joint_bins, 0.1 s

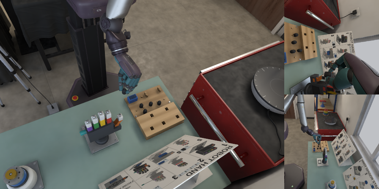R joints -23 49 -41 131 -28 -47 -3, 476 -105 213, 25 -46 -85, 88 47 0, 4, tips 16 32 125, 17 58 125, 7 45 63, -10 43 56, -22 42 51. Torso joints 872. Base. Camera 816 -347 839, -39 38 -84, 57 81 11

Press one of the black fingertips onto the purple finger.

136 120 126 123 116 138 137 0 128 128 128 128 128 128 128 128 128 128 128 128 128 128 128 128 128 128 128
